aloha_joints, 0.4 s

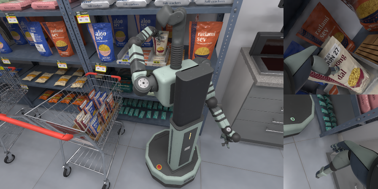R joints -16 12 8 44 17 84 28, -214 -355 447, -19 -13 -97, 94 -30 -15, 81, tips 13 -10 103, 18 89 104, 3 90 105, -11 90 102. L joints 123 -9 66 57 26 -13 -47, 596 -209 1069, 24 -29 -93, -60 71 -37, 29, tips 13 -19 104, 18 -60 105, 3 -60 105, -11 -61 102. Torso joints 638. Base. Camera -583 460 1631, 70 -26 -67, -41 -91 -8
[2.148, -0.159, 1.158, 1.002, 0.449, -0.229, -0.827, 0.36, 0.013, -0.019, 0.104, 0.018, -0.060, 0.105, 0.003, -0.060, 0.105, -0.011, -0.061, 0.102, -0.282, 0.215, 0.147, 0.767, 0.295, 1.473, 0.496, 1.00, 0.013, -0.010, 0.103, 0.018, 0.089, 0.104, 0.003, 0.090, 0.105, -0.011, 0.090, 0.102, 0.638, 0.000, 0.000, 0.000]

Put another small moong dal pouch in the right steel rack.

[2.212, -0.139, 1.237, 1.056, 0.545, -0.095, -0.762, 0.46, 0.013, -0.014, 0.104, 0.018, -0.064, 0.105, 0.003, -0.064, 0.105, -0.011, -0.064, 0.102, -0.285, 0.214, 0.147, 0.760, 0.294, 1.469, 0.494, 1.00, 0.013, -0.010, 0.103, 0.018, 0.089, 0.104, 0.003, 0.090, 0.105, -0.011, 0.090, 0.102, 0.639, 0.000, 0.000, 0.000]
